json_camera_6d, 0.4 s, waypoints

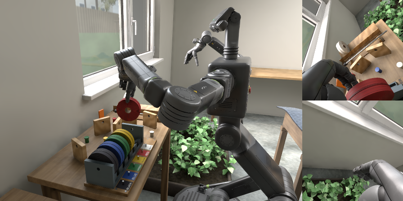R 305 -281 1517, -1 95 33, -63 -26 73, 96, tips 15 -12 123, 21 106 124, 4 106 125, -13 107 122, -28 104 102. L -101 -11 897, -18 91 38, -11 36 -92, 25, tips 15 -26 124, 23 -66 126, 6 -66 126, -10 -43 56, -22 -42 51. Base. Camera 534, 1 -94 -33
{"right": {"position": [0.305, -0.281, 1.517], "rotation": [-0.779, 0.197, -0.595, -0.627, -0.260, 0.735], "gripper": 0.096, "thumb": [0.015, -0.012, 0.123], "index": [0.021, 0.106, 0.124], "middle": [0.004, 0.106, 0.125], "ring": [-0.013, 0.107, 0.122], "little": [-0.028, 0.104, 0.102]}, "left": {"position": [-0.101, -0.011, 0.897], "rotation": [0.977, 0.211, -0.036, -0.113, 0.365, -0.924], "gripper": 0.025, "thumb": [0.015, -0.026, 0.124], "index": [0.023, -0.066, 0.126], "middle": [0.006, -0.066, 0.126], "ring": [-0.010, -0.043, 0.056], "little": [-0.022, -0.042, 0.051]}, "base": [0.000, 0.000, 0.000]}

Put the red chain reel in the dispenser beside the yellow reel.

{"right": {"position": [0.305, -0.281, 1.516], "rotation": [-0.779, 0.197, -0.595, -0.627, -0.259, 0.735], "gripper": 0.096, "thumb": [0.015, -0.012, 0.123], "index": [0.021, 0.106, 0.124], "middle": [0.004, 0.106, 0.125], "ring": [-0.013, 0.107, 0.122], "little": [-0.028, 0.104, 0.102]}, "left": {"position": [-0.109, 0.057, 0.862], "rotation": [0.940, 0.272, -0.206, -0.294, 0.340, -0.893], "gripper": 0.011, "thumb": [0.016, -0.039, 0.121], "index": [0.023, -0.060, 0.124], "middle": [0.006, -0.060, 0.124], "ring": [-0.010, -0.043, 0.055], "little": [-0.021, -0.041, 0.051]}, "base": [0.000, 0.000, 0.000]}
